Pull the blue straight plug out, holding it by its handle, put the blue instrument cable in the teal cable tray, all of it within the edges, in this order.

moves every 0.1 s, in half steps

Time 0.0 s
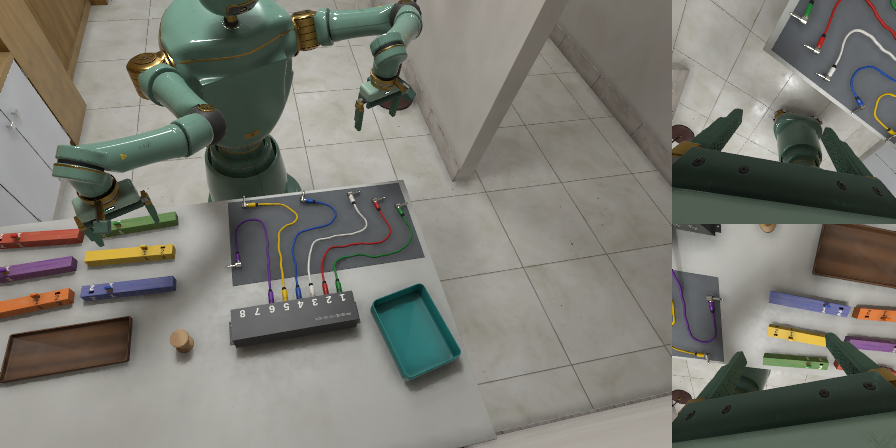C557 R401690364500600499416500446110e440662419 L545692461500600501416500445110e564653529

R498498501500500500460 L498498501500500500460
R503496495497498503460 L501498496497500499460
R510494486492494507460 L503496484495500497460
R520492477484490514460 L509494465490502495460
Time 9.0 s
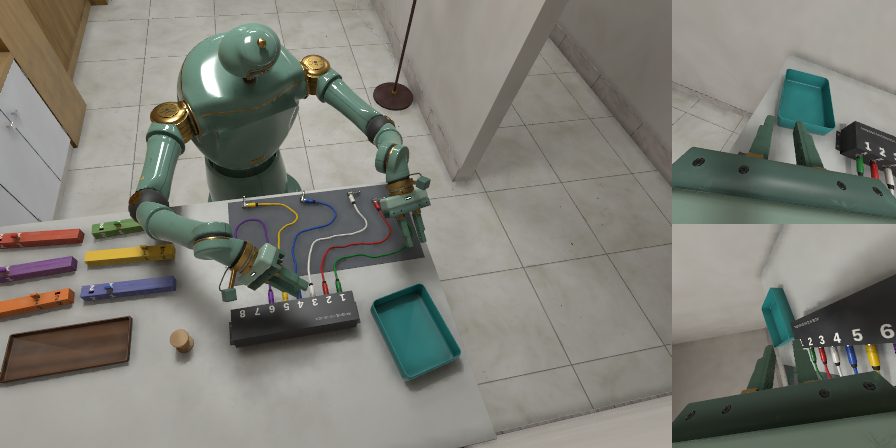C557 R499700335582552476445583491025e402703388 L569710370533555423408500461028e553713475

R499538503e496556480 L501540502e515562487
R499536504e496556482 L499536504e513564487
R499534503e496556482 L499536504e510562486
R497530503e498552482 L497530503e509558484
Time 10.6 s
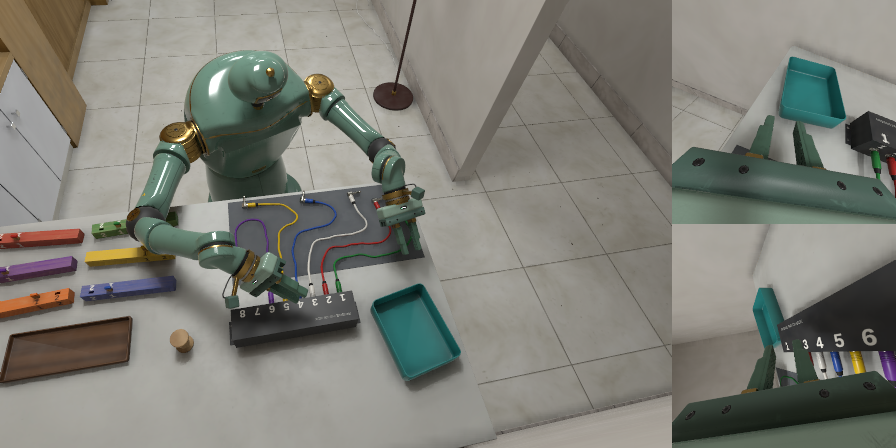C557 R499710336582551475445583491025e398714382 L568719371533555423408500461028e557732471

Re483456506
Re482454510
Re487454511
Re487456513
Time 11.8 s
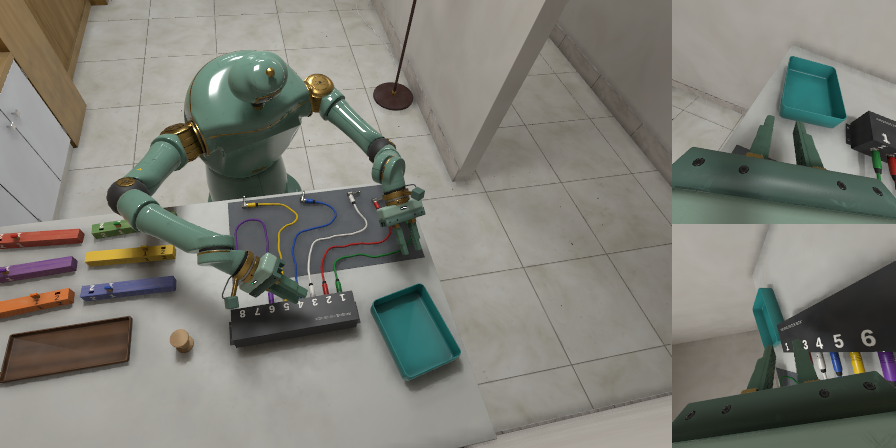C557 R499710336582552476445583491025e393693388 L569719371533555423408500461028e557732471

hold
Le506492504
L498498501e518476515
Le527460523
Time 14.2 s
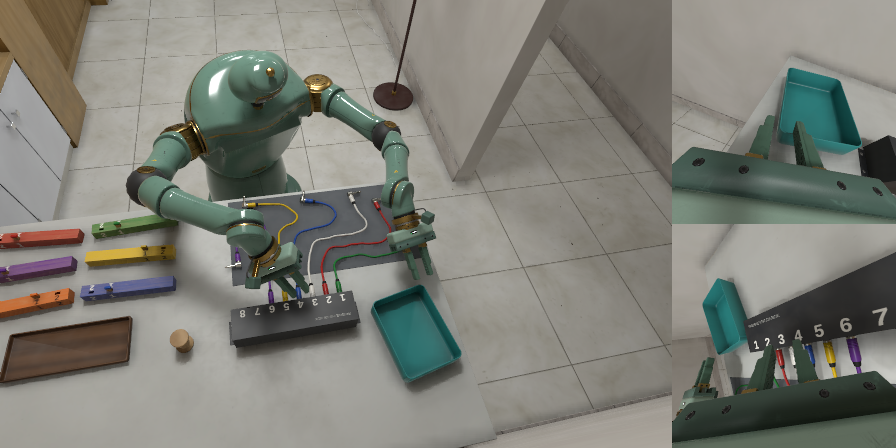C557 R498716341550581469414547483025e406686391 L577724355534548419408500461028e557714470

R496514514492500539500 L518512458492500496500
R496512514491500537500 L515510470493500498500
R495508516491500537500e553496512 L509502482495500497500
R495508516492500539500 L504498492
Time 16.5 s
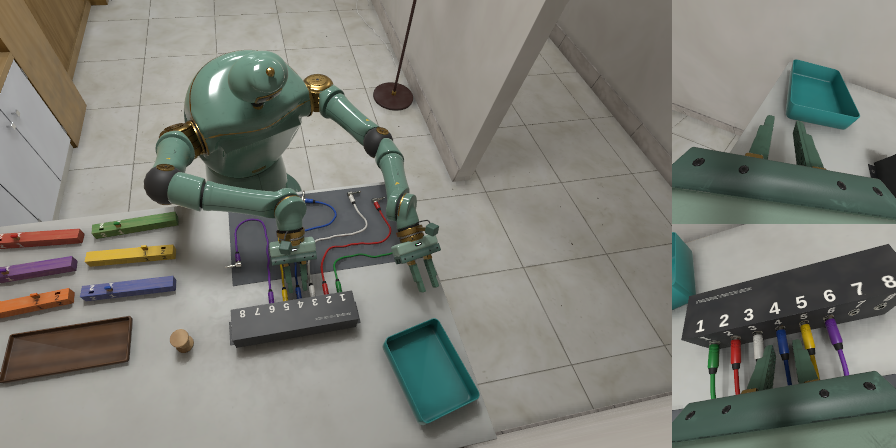C557 R495733349514572432402500480025e416685393 L579726349535544417408500461028e550715465

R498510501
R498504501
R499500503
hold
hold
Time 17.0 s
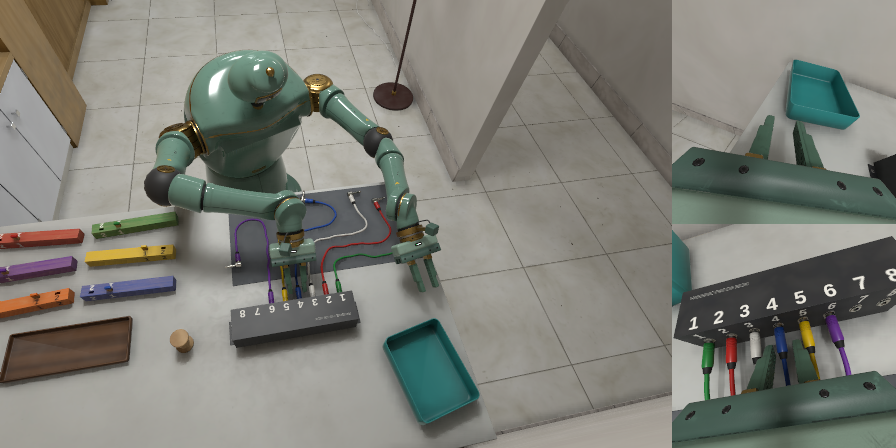C557 R495734349514572432402500480025e416686392 L579726349535544417408500461028e550715465

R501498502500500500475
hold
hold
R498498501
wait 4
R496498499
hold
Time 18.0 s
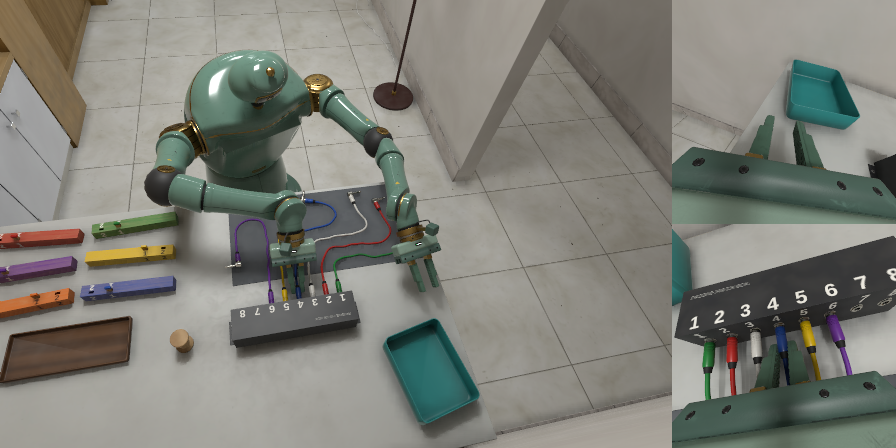C557 R495734349514572432402500480012e416686392 L579726349535544417408500461028e550715465

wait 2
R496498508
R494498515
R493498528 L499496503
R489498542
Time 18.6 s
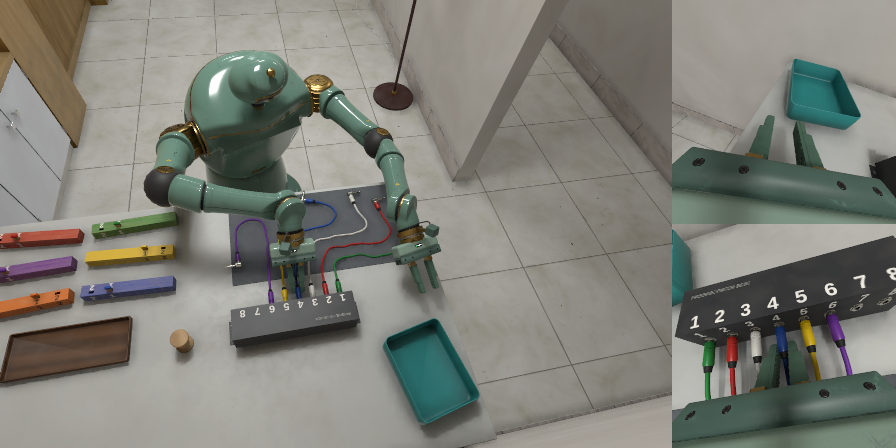C557 R495734350515571431402500480012e415685392 L580727348535544417408500461028e550715464

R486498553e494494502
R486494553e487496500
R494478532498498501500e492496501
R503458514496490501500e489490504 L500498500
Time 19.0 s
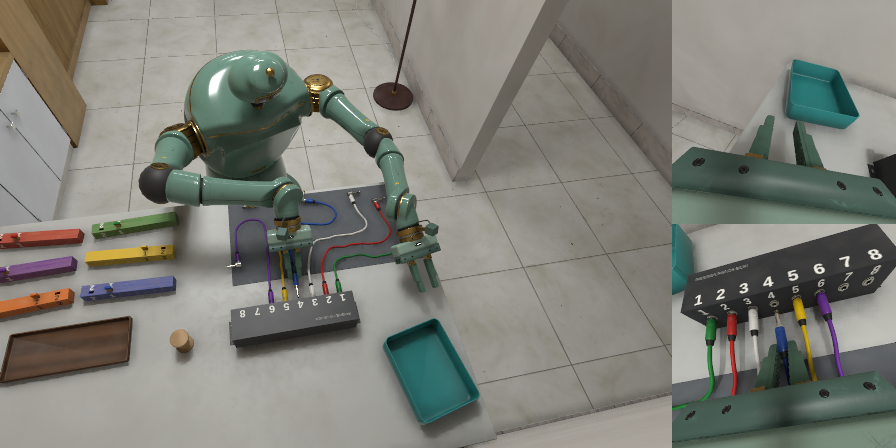C557 R493733359515571431402500479012e413684393 L579726349535544417408500462028e550715465

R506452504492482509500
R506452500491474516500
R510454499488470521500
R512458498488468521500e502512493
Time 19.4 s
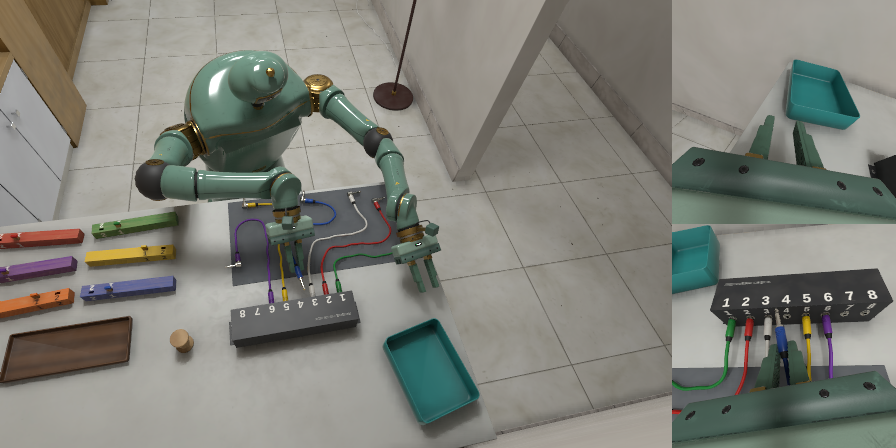C557 R494723359519569430408488463012e412682394 L579726348535544417408500461028e550715464

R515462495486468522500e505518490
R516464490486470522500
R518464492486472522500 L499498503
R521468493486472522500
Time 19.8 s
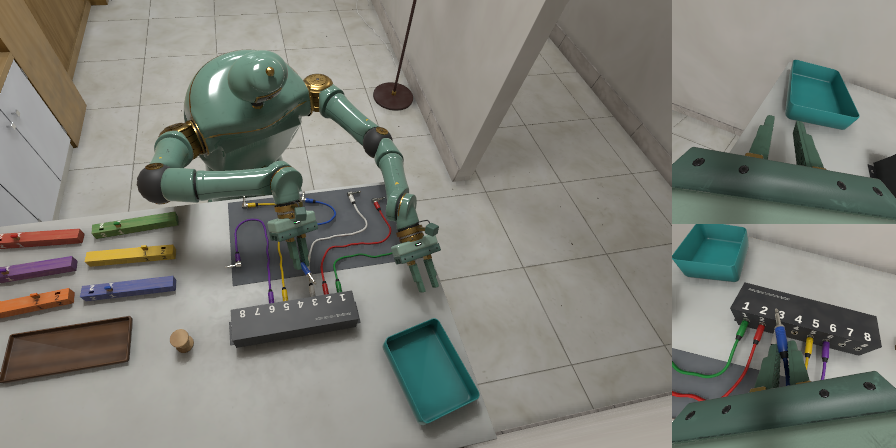C557 R498715357524565428422470446012e413684393 L579726349535544417408500461028e550715464

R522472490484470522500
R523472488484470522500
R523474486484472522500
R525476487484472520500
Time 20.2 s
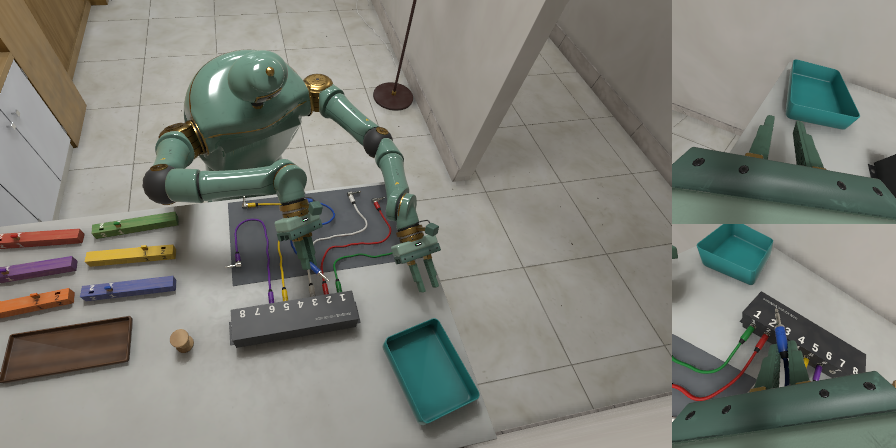C557 R503710354529562427441451436012e416685393 L579726349535544417408500461028e550715465

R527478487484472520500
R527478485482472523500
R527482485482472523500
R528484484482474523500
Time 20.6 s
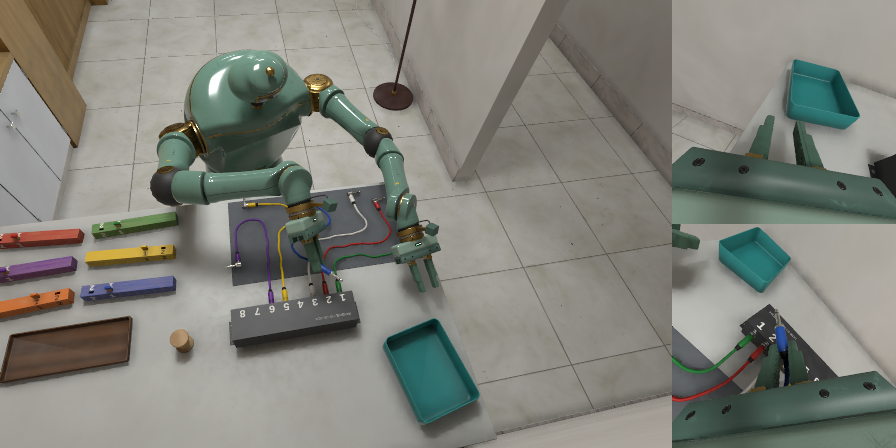C557 R509706351533558426464435433012e419687393 L579726349535544417408500461028e550715465

R528486484482474521500 L503496503
R528486482480474522500 L506496506
R528488482480474522500 L513496513
R528490482480474523500 L518498517
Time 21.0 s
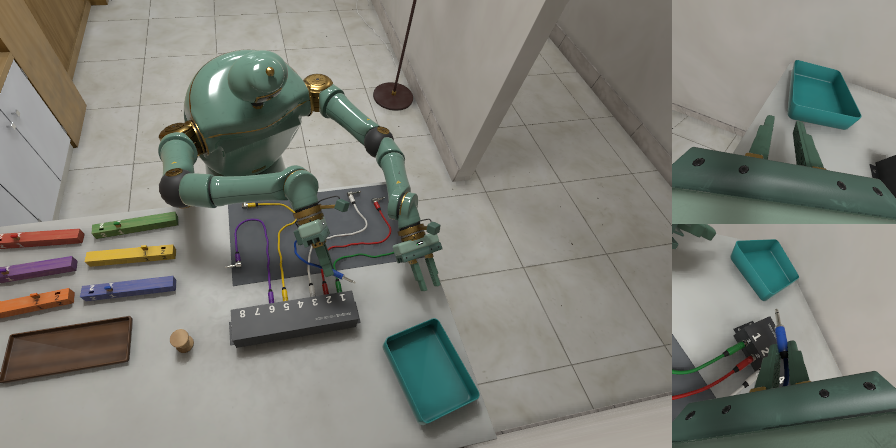C557 R515704347538554425489422438012e424689393 L581726350535544417408501461028e552715466

R528492484480474523500 L524498521
R528492484480476522500 L527498523
R528494482478476522500 L527496525
R528498482479476524500 L528496526e526498521
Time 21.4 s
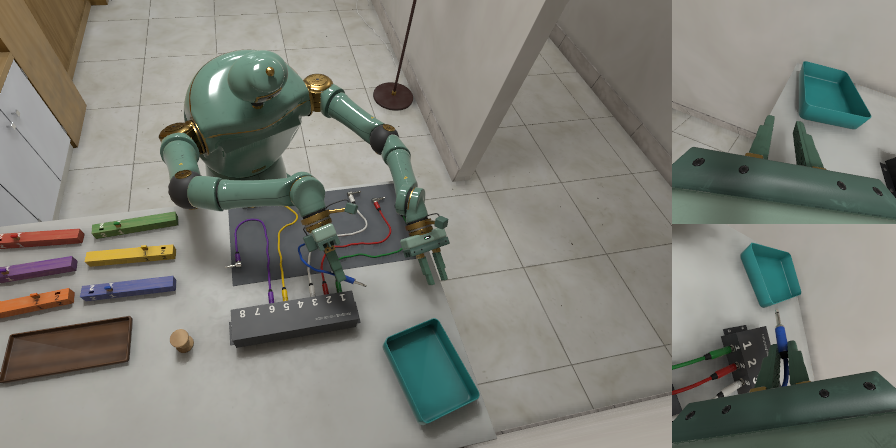C557 R522703343542550425513414450012e428691394 L586726354535544417408500461028e556716470

R526498483479476524500 L530496526e525496525
R526496483478476522500e518506504 L529496524
R524498483476478523500e515506506 L524496521
R524500483476478523500e516508505 L522496520
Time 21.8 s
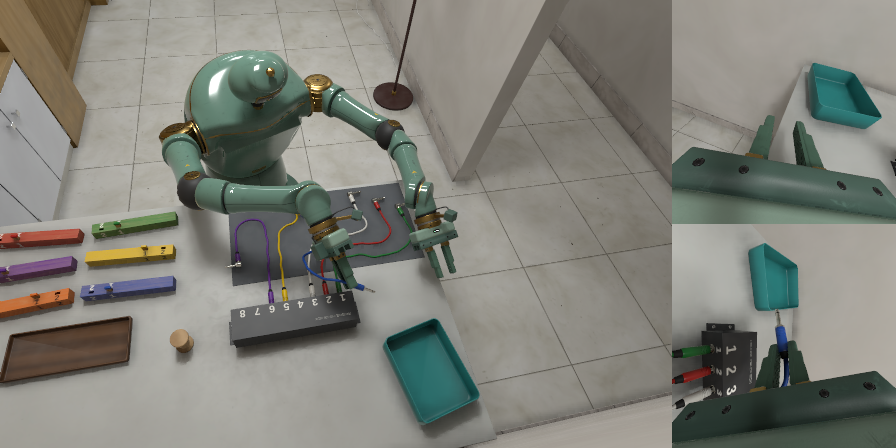C557 R527703339546546424536412468012e433693395 L592726359535544417408500461028e561716474

R526504483476478523500e516510505 L516498516
R526504483476478523500 L510498509
R523502486476480523500
R520502485476480523500
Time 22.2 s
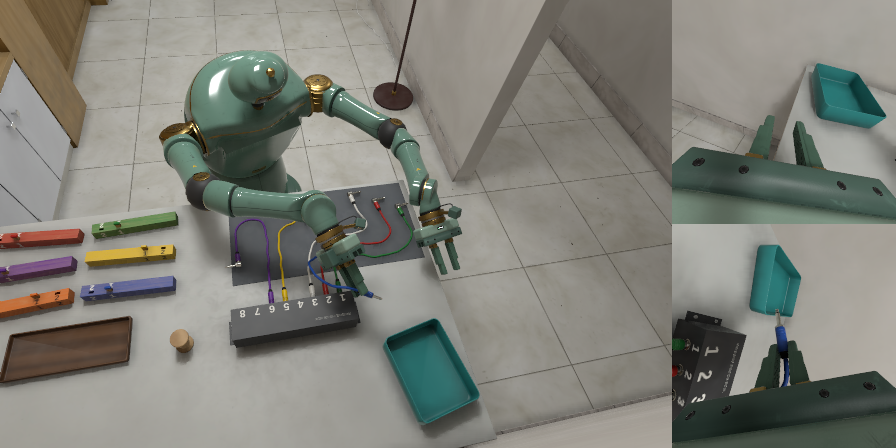C557 R533704335550541424554416490012e437695396 L595726361535544417408500462028e563716476

R522504484476480523500 L501498502
R520506485476480523500
R521506487474480523500
R519506487474482523500
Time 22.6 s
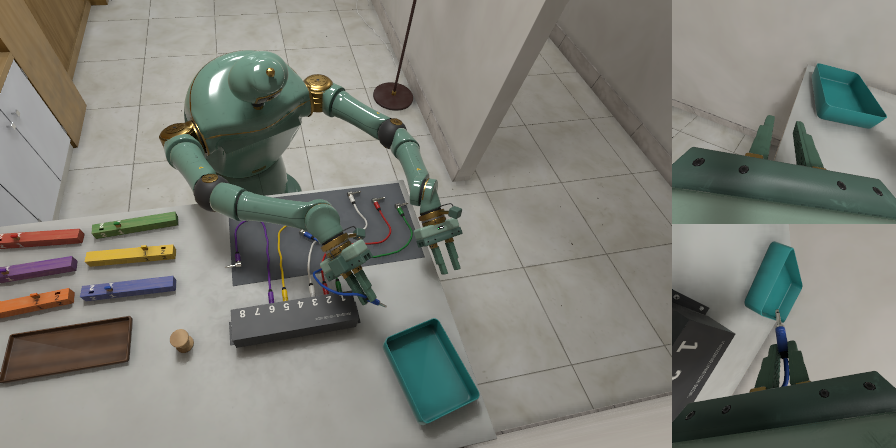C557 R538705332554537425568428513012e441698397 L595726361535544417408500461028e562716476

R519508487474482523500
R518506490474482522500
R515506489472482522500
R515508489472482524500
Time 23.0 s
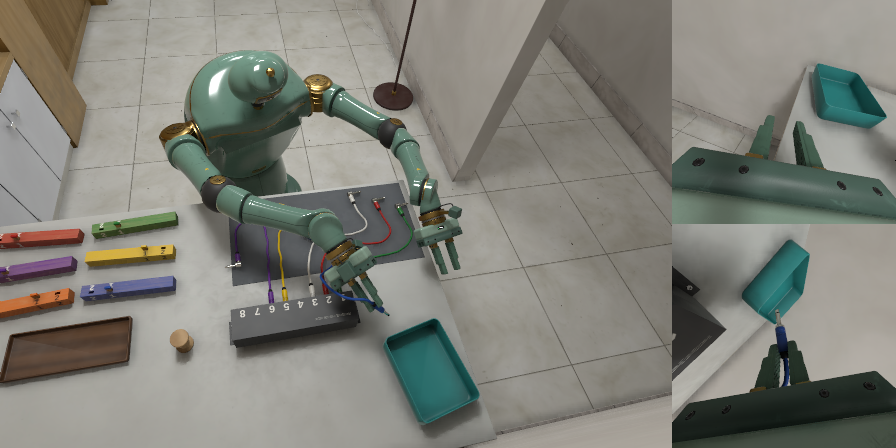C557 R542707329558532425576445535012e444701398 L595726361535544417408500461028e562716476

R515508489472484524500
R514506491472484522500
R512506492472484522500
R512508492472486522500
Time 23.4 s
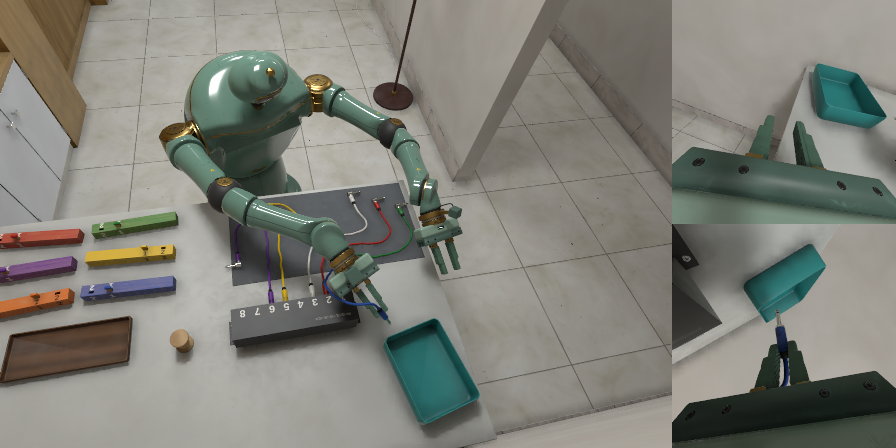C557 R545710326562527426578468553012e447704400 L595726361535544417408500461028e562716476

R510506492472486522500
R511504494472486522500
R508504493472486522500
R506504494472488522500
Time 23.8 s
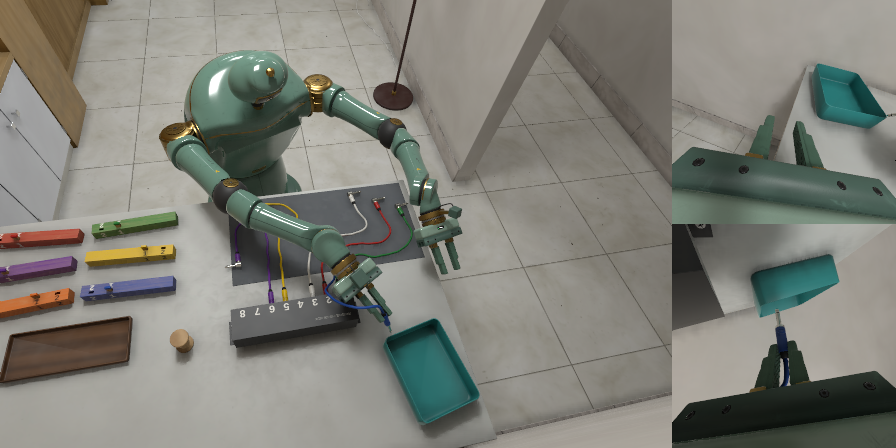C557 R548711325565522427576493565012e450706401 L595726361535544417408500461028e562716476

R505502496470488523500 L498498501
R504500499471488520500
R503498501483492512500
hold
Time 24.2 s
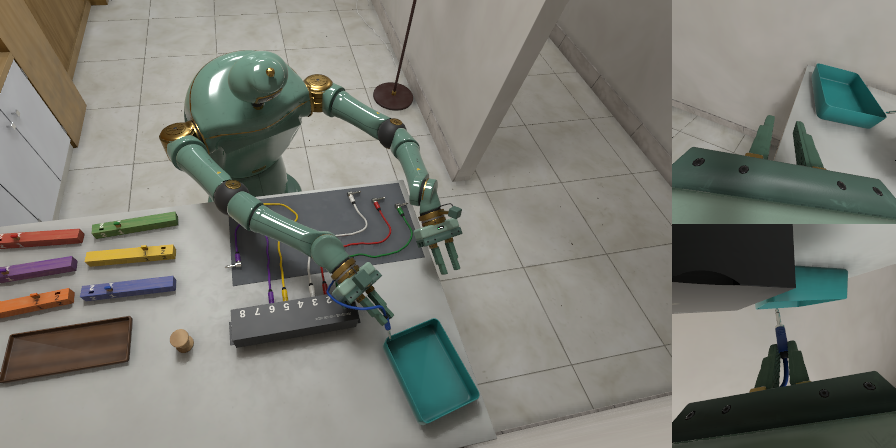C557 R549712324567518428570516570012e450708401 L595726361535544417408500461028e562716476

hold
hold
R498498501498500501500
hold
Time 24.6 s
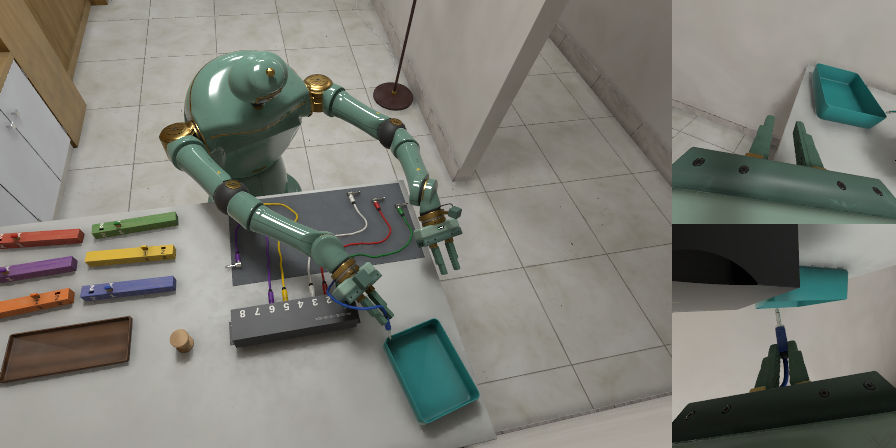C557 R549712324567518428570517570012e450708401 L595726361535544417408500461028e562716476

hold
hold
R501502497500502500500
R504508494
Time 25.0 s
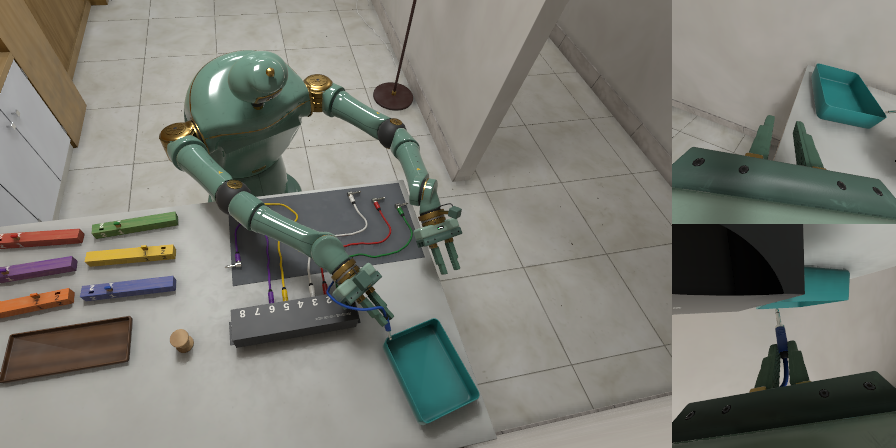C557 R549712323567518428570517569012e451708402 L595726361535544417408500461028e562716476

R505514496500502500500
R503514497
R502512499
R501512502
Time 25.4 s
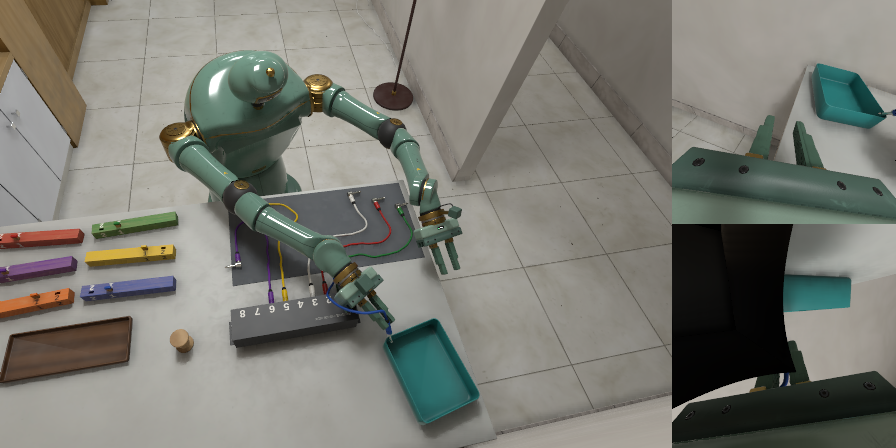C557 R550716322566518427571517569012e454711404 L595726361535544417408500461028e562716476

R498508501
R497500503
R495496510503500501500e486480490
R489494518505500503500
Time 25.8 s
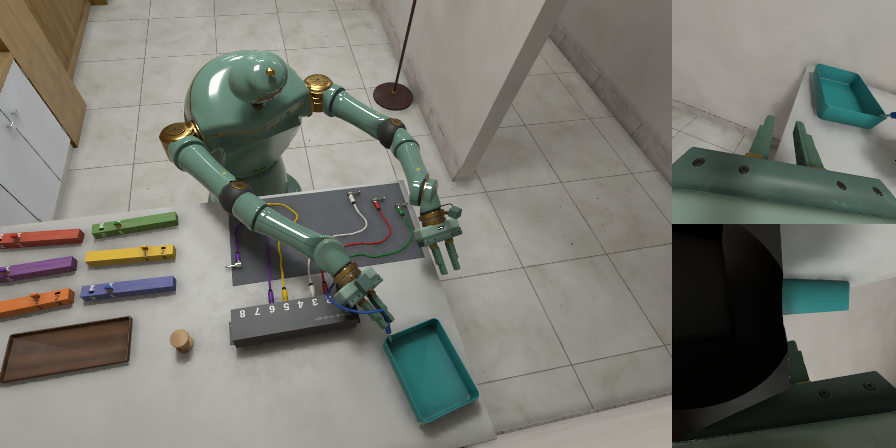C557 R549717323566519427571516569012e453710403 L595726361535544417408500461028e562716476

R482496527506500506500
R478498535507498508500
R477496539507498508500
R482494542506496506500
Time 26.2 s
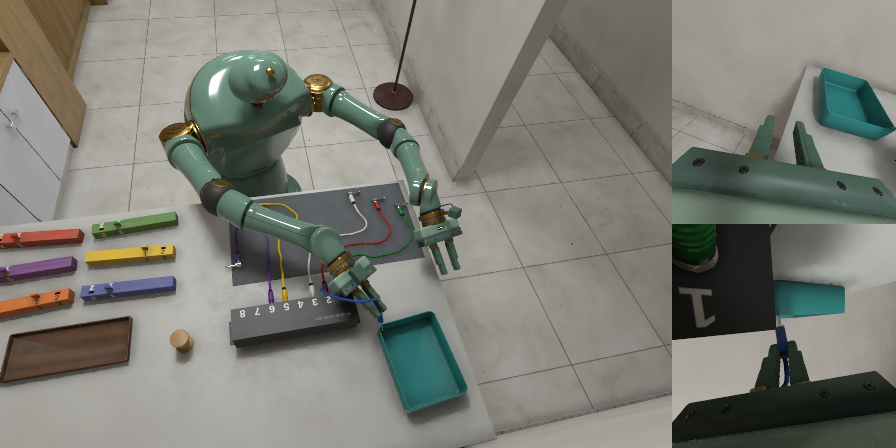C557 R545717331566526429569517570012e443702397 L595726361535544417408500461028e562716476

R506496536503494503500
R535500528500492500500
R560502522499492496500
R568502519497490497500
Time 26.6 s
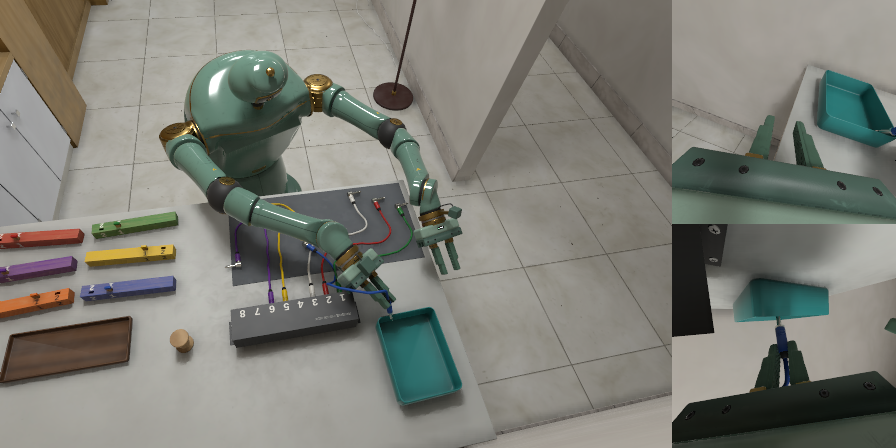C557 R554717336569526433565516574012e447703400 L595726361535544417408500461028e562716476

R558498527497490497500
R537498536
R515498545500496500500
R499498553501496502500e472466486
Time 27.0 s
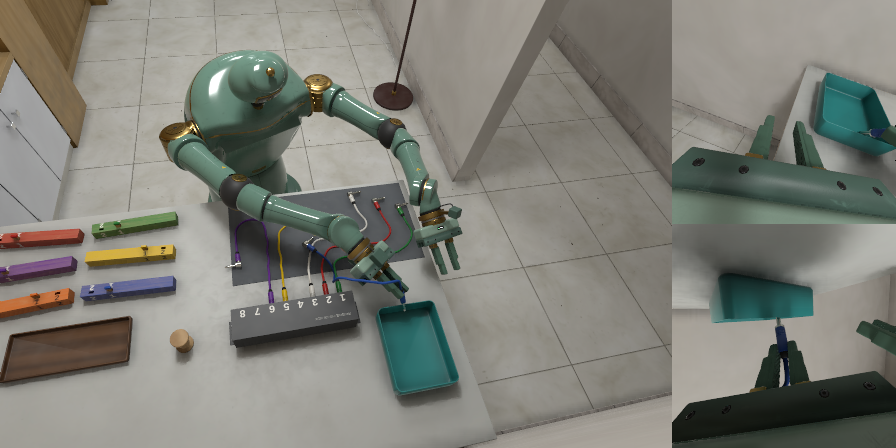C557 R560717344572525436562517577012e453706404 L595726361535544417408500461028e562716476

R487496555503496503500
R486498558504498505500
R486498558504498505500
R487498555503498503500
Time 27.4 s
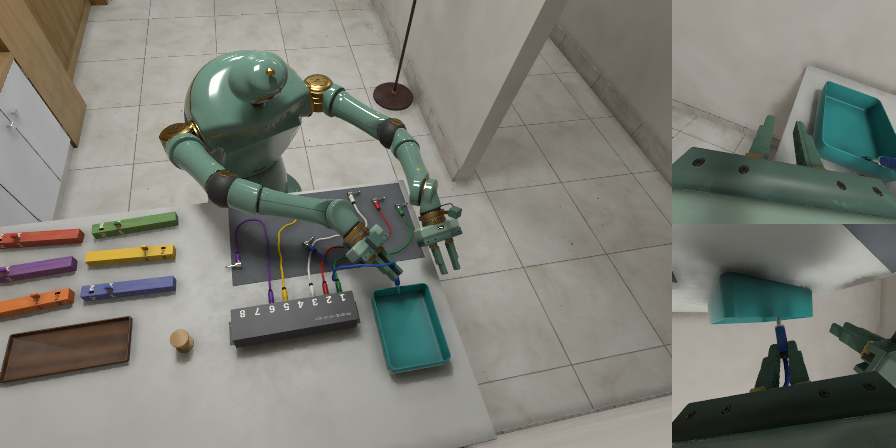C557 R558718355573528438560517578012e447698401 L595726361535544417408500461028e562716476

R489498548503498503500
R492498539503498503500
R495498523
hold
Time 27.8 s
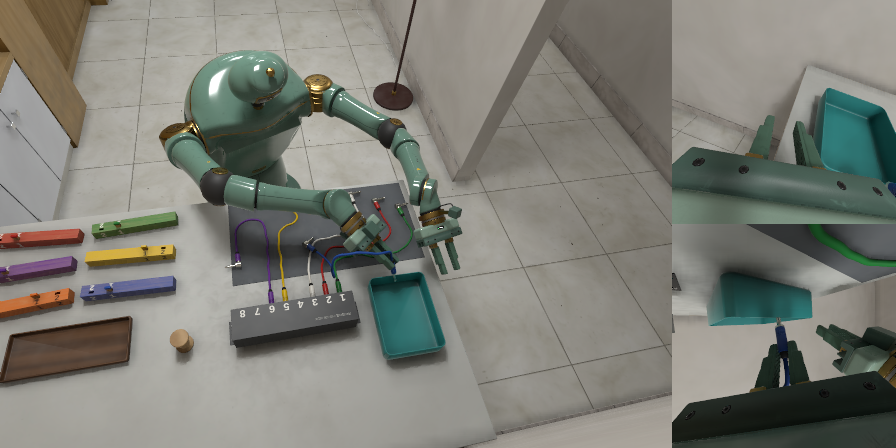C557 R556718362573530439559516579012e444695400 L595726361535544417408500461028e562716476

hold
hold
R500476500
R499454498
R494446502499498496500
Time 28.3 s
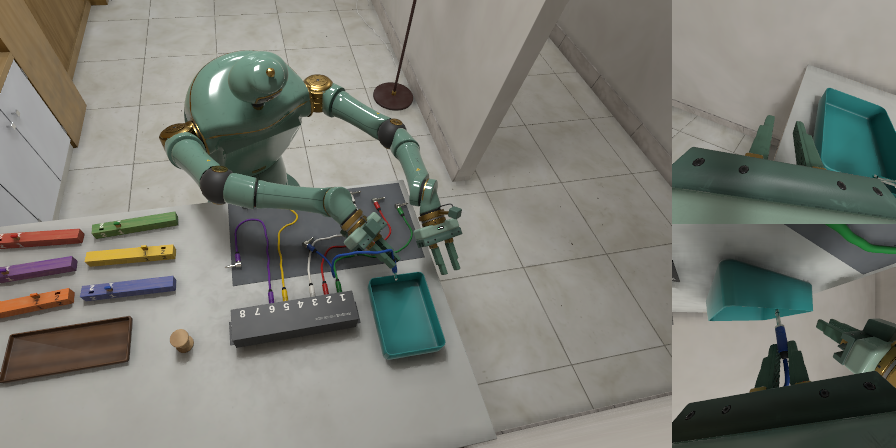C557 R556715361573530439559516579012e444693401 L595726361535544417408500461028e562716476

R489448504498498494500
R484448503504500488500
R480448503511504482500e471478495
R474448505517506475500
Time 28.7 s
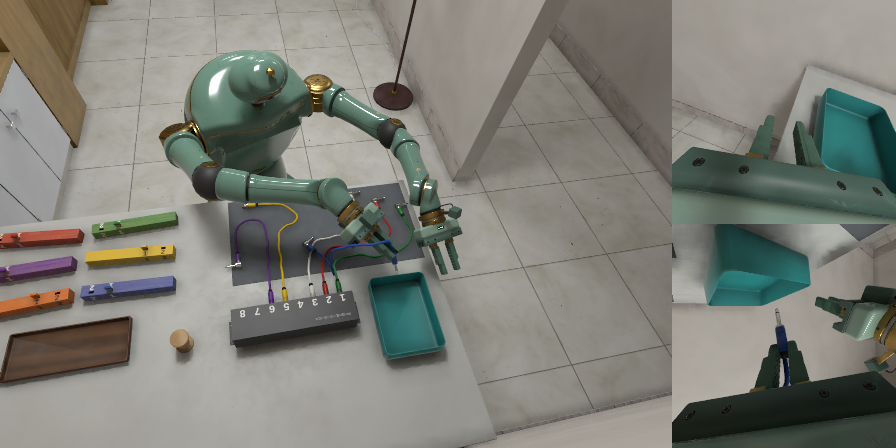C557 R553703362575526440561509579012e440689400 L595726361535544417408500461028e562716476

R470450504522508471500
R468452505526506470500
R466452505526506470500
R462452506524506471500
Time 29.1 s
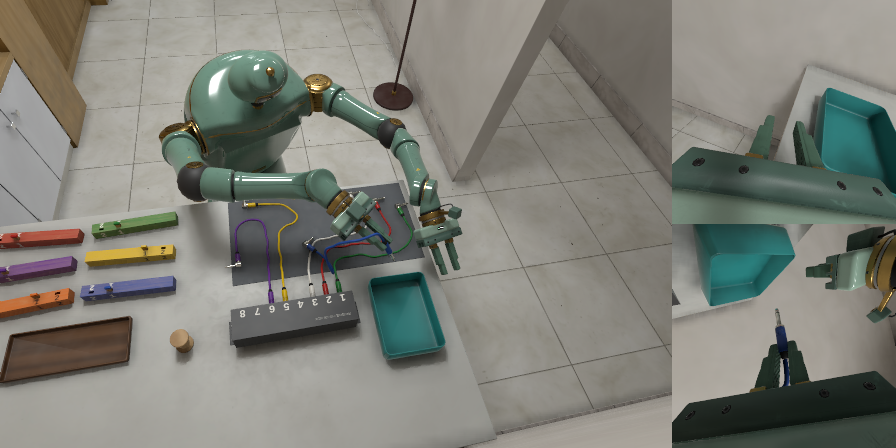C557 R548694363577521440563485576012e432687397 L595726361535544417408500461028e562716476

R462454506524506471500
R462456506526504472500
R460456507526504472500
R458456508526504470500
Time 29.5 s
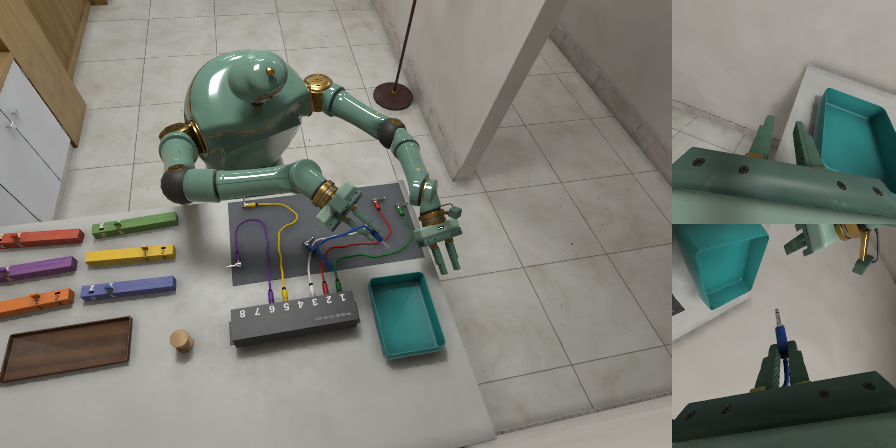C557 R538684364579515441559455567012e423686394 L595726361535544417408500461028e562716476

R458458508524502471500e461496490
R458458508526502472500
R459458510526502472500
R460458512526502472500
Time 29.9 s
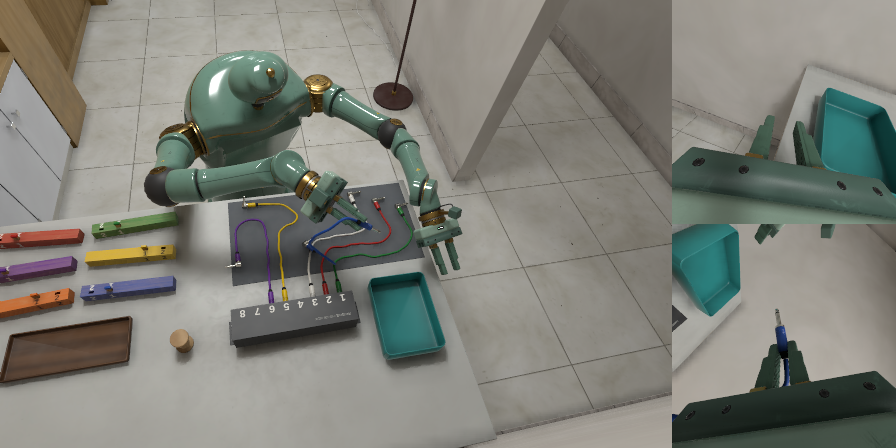C557 R530675366581510442548431555012e415686392 L595726361535544417408500461028e562716476

R462460513526502472500
R464460512526500472500
R465460514526500472500
R465462514526500472500
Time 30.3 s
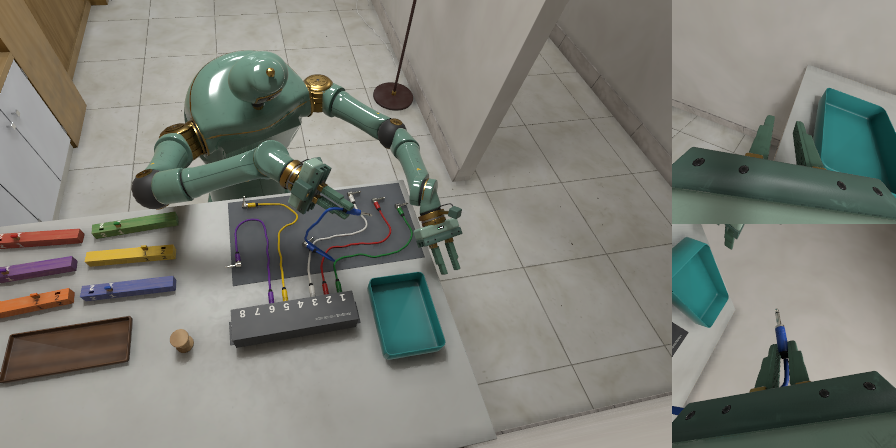C557 R522667368582504443532413539012e408687390 L595726361535544417408500461028e562716476

R467462515526500472500
R469462515527498474500
R472462516527498474500
R472462518526498472500
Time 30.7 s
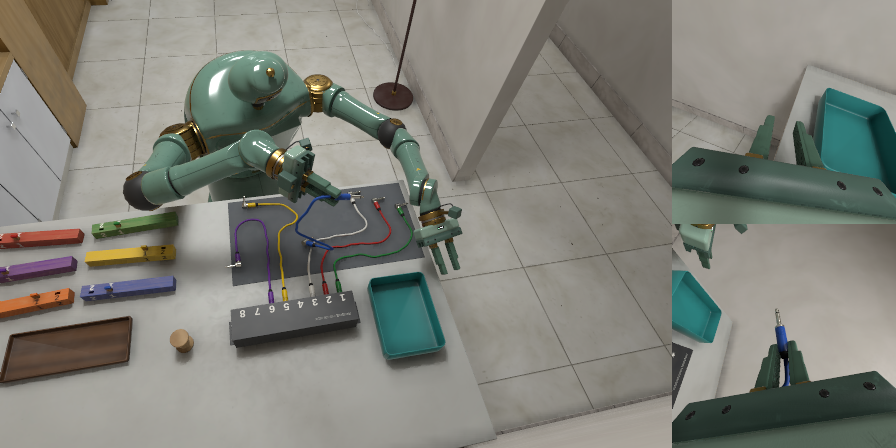C557 R515660371583500444513403520012e404688390 L595726361535544417408500461028e562716476

R475462519526498472500 L498498501
R479462518527496474500e486494503 L489498498500504500500
R480460517527496474500 L478498492503510501500
R481458519526496472500 L466500486504514501500
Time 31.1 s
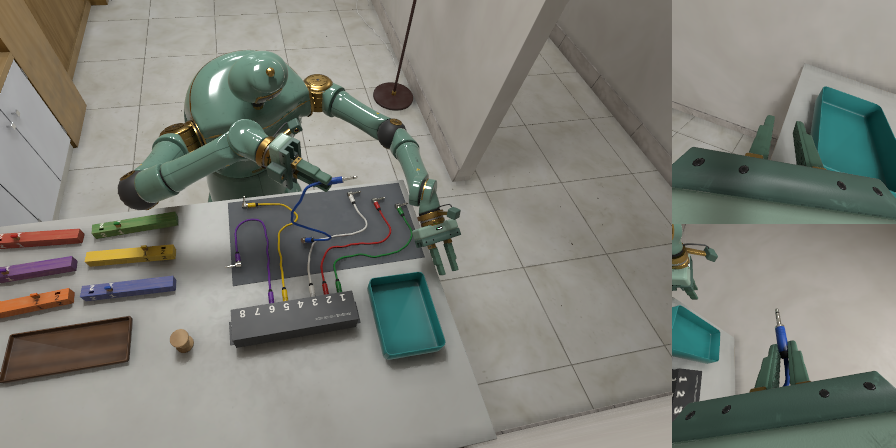C557 R510652375584494446493400500012e401687390 L593726360532545417407500464028e562716475

R481458519527496474500 L456502481504518501500
R484456520527494474500 L451504479505520503500
R487452523527494474500 L451502481505520503500
R491452522527494474500 L460504482504516501500
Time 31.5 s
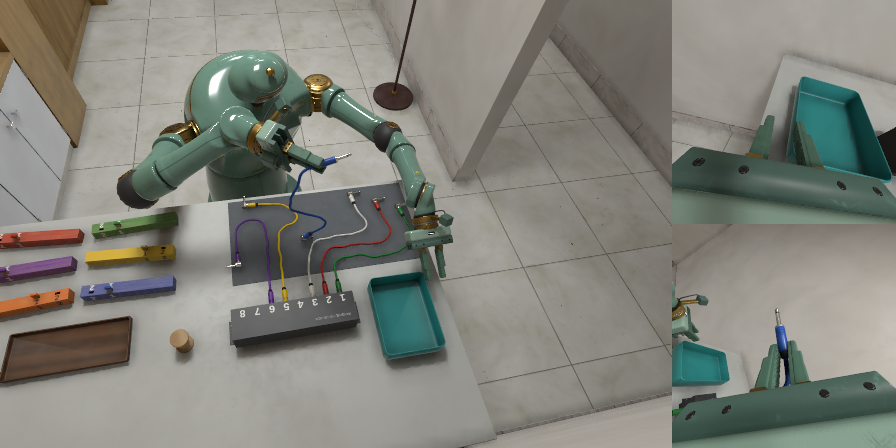C557 R507644378585490448477404482012e401687390 L585727356521548415403500476028e558716472

R492450522527492474500 L472510486504512501500
R497448522527492474500 L485514488
R501448523529492473500 L496516489
R508448523527492474500 L502518489
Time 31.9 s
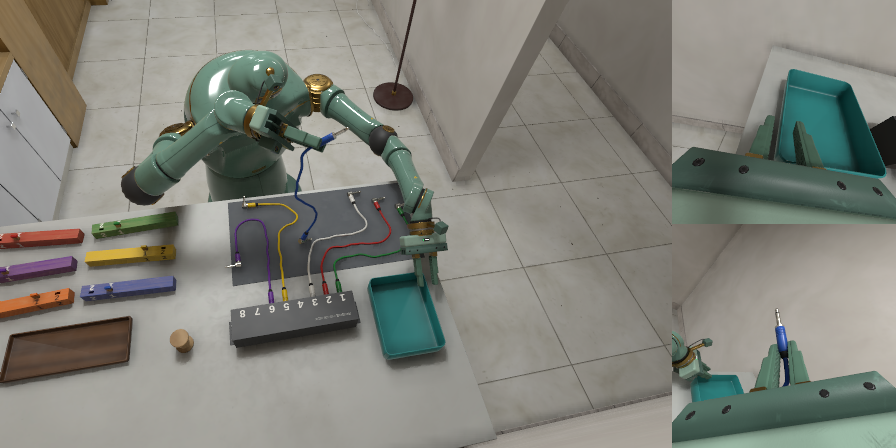C557 R506633383585484450460418458012e404684391 L580730352515550415402500483028e555717468

R511448521527492474500 L501520491
R517448520527490474500 L501518491
R522446522527490474500e537480517 L501518491
R526446521527490474500e541478520 L499514492
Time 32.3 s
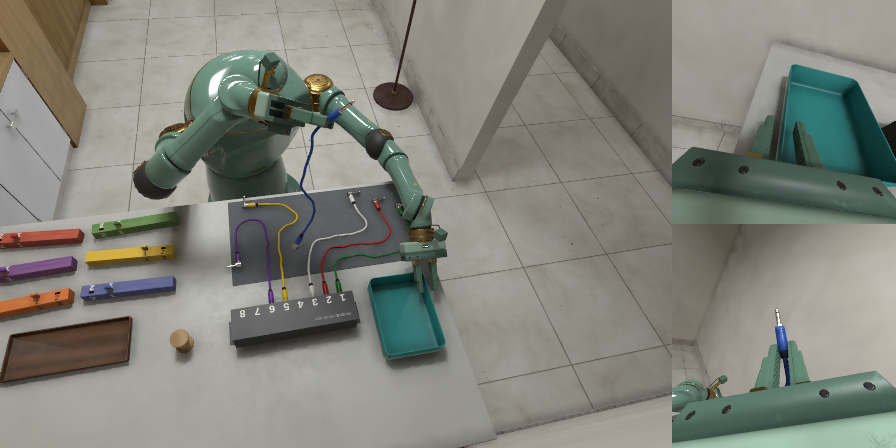C557 R510622387585478452450438440012e412681394 L580734350515550415401500483028e552719465

R530448521528490476500 L500510494
R533450523528488476500
R534450525527488474500
R536450526527488474500
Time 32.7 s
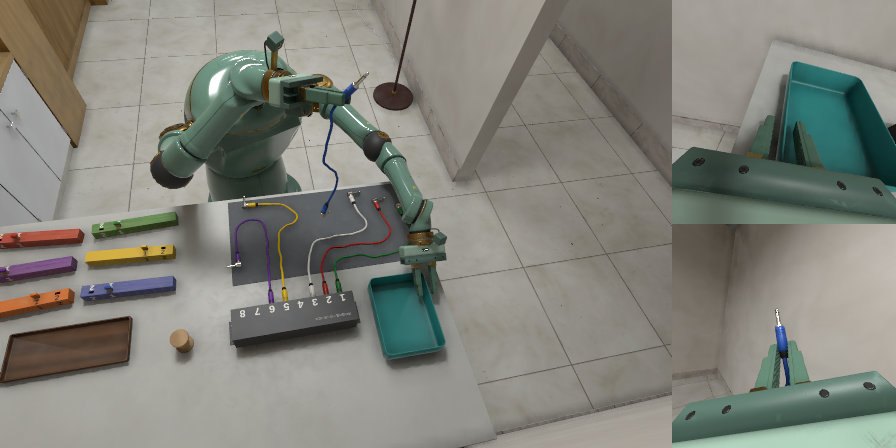C557 R516613390585474454447458426012e422677399 L580736349515550415402500483028e550719464

R535452528528488476500
R533458529526486477500
R529460528526486477500
R525464525528486476500
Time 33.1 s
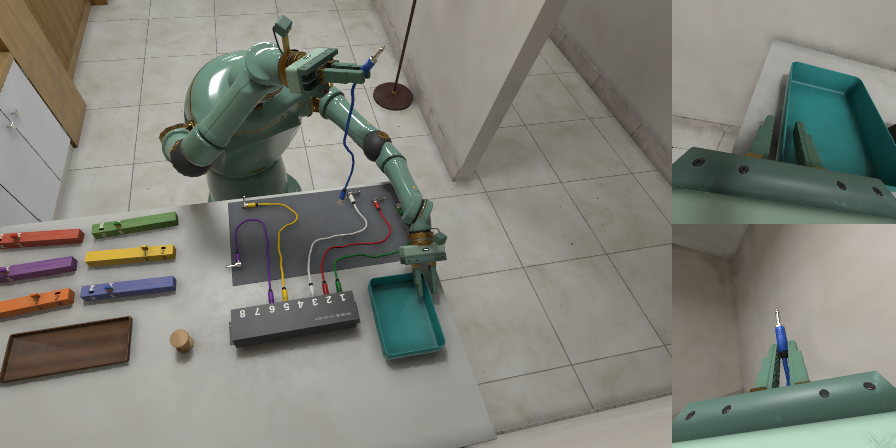C557 R525602397584468457451487414012e432674406 L580736349515550415402500483028e550719464

R521470525528486476500
R515478518526486477500
R511486513525486479500
R504492507516490486500
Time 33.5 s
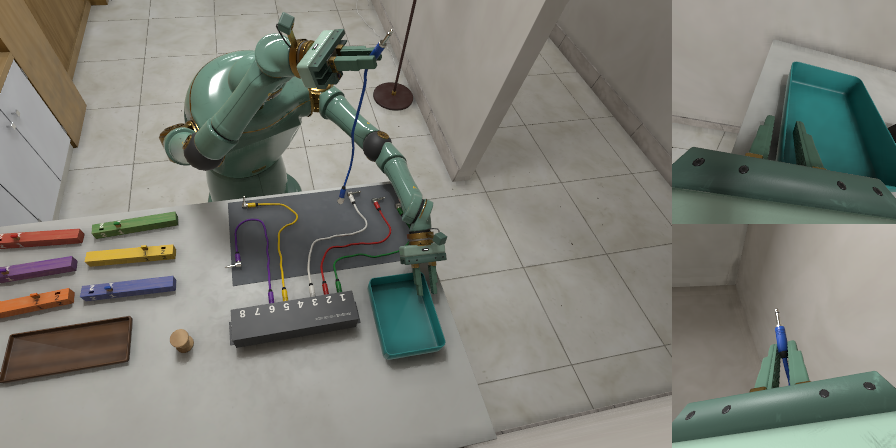C557 R529598400583463459460512409012e438674410 L580736349515550415402500483028e550719464

hold
hold
hold
hold
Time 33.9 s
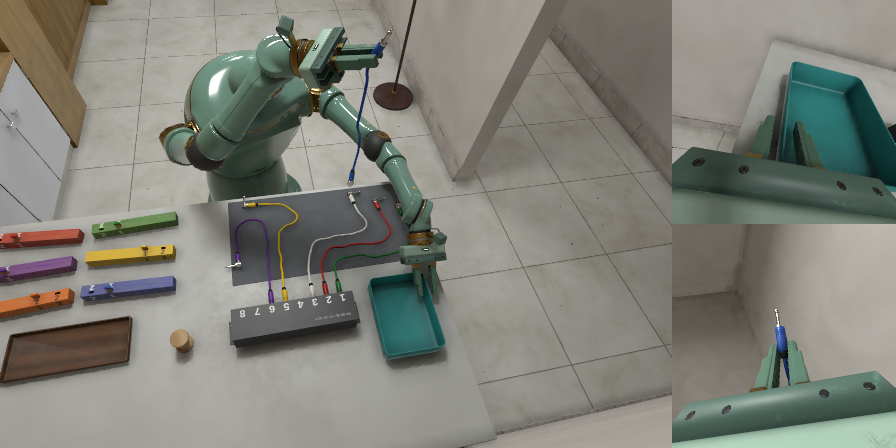C557 R529597401583462459462515409012e439674410 L580736349515550415402500483028e550719464

hold
hold
hold
hold
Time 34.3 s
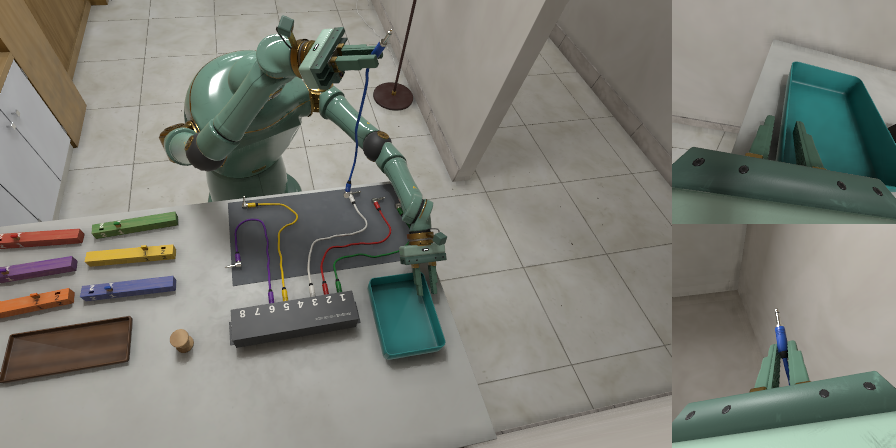C557 R529598401583462459462515409012e439674410 L580736349515550415402500483028e550719464

hold
hold
hold
hold
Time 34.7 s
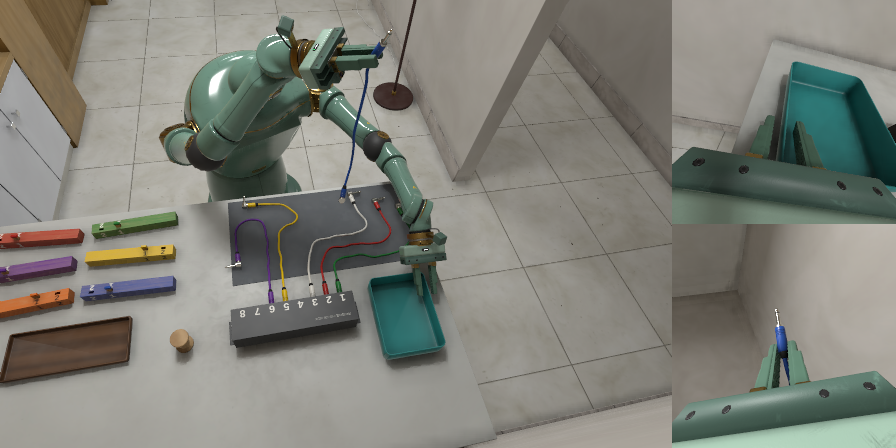C557 R529598400583462459462515409012e439674410 L580736349515550415402500483028e550719464

hold
hold
hold
L501496502500500500472
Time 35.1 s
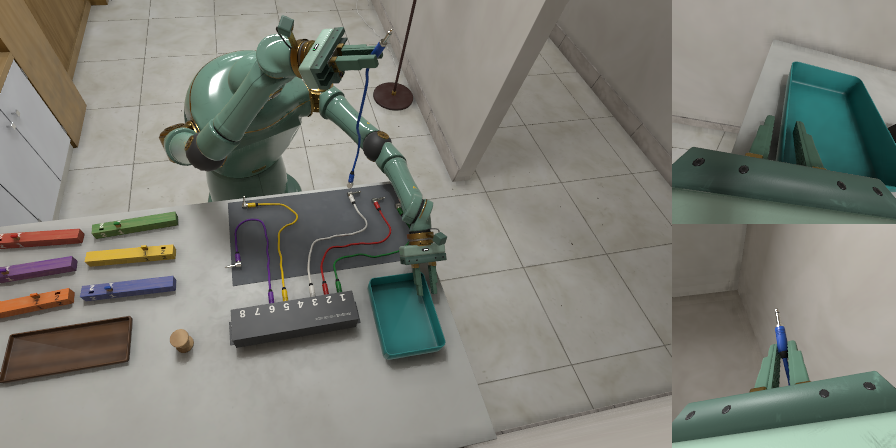C557 R529598401583462459462515409012e439674410 L580736349515550415402500483028e550719464

hold
L498496501
hold
hold
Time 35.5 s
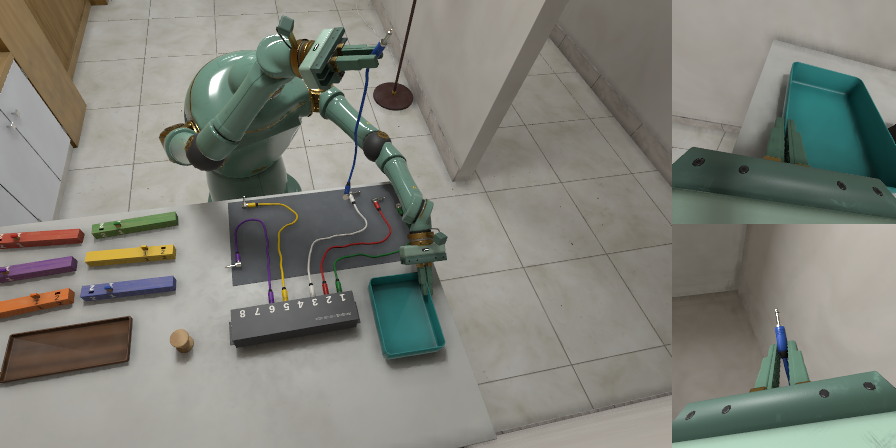C557 R529598400583462459462515409012e439674410 L581736349515550415402500483003e550719464

L499496503
L499490503
L499482503
L497470505
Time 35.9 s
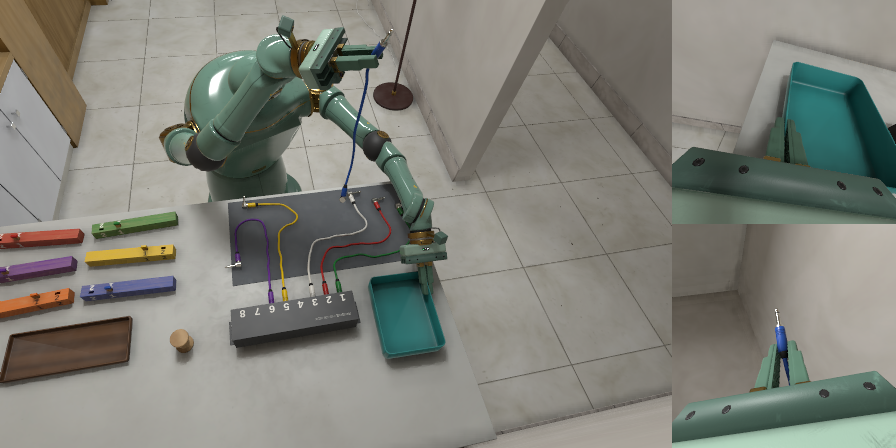C557 R529598400583462459462515409012e439674410 L581735349515551415402500483003e550718464

L497464509
L497462516
L496466520
L495478516
